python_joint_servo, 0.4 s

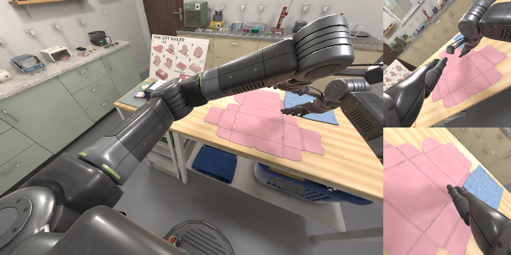R joints 80 25 -62 55 66 -79 16, 645 -199 908, -30 4 -95, 94 18 -29, 29, tips 56 104 74, 27 143 97, 4 153 101, -18 145 98, -40 123 85. L joints 90 1 -62 89 46 -110 70, 500 -70 1077, 0 0 -100, -100 0 0, 29, tips 56 -104 74, 27 -143 97, 5 -153 102, -18 -145 97, -40 -123 85. Torso joints 265. Base. Head 24 44. Camera 100 32 1354, 61 29 -74, 41 -91 -3
right.servo_j([1.391, 0.442, -1.079, 0.961, 1.156, -1.382, 0.282])
right.gripper.move(0.029)
right.move_thumb(0.056, 0.104, 0.074)
right.move_index(0.027, 0.143, 0.097)
right.move_middle(0.004, 0.153, 0.101)
right.move_ring(-0.018, 0.145, 0.098)
right.move_little(-0.040, 0.123, 0.085)
left.servo_j([1.577, 0.019, -1.082, 1.560, 0.808, -1.920, 1.218])
left.gripper.move(0.029)
left.move_thumb(0.056, -0.104, 0.074)
left.move_index(0.027, -0.143, 0.097)
left.move_middle(0.005, -0.153, 0.102)
left.move_ring(-0.018, -0.145, 0.097)
left.move_little(-0.040, -0.123, 0.085)
torso.move(0.265)
base.move(0.000, 0.000, 0.000)
head.move(0.420, 0.769)

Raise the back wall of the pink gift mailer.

right.servo_j([1.465, 0.324, -1.154, 0.876, 1.120, -1.402, 0.281])
right.move_thumb(0.055, 0.104, 0.074)
right.move_index(0.027, 0.143, 0.096)
right.move_middle(0.005, 0.153, 0.101)
left.servo_j([1.578, 0.018, -1.082, 1.559, 0.808, -1.920, 1.218])
left.move_thumb(0.056, -0.104, 0.075)
left.move_index(0.026, -0.143, 0.096)
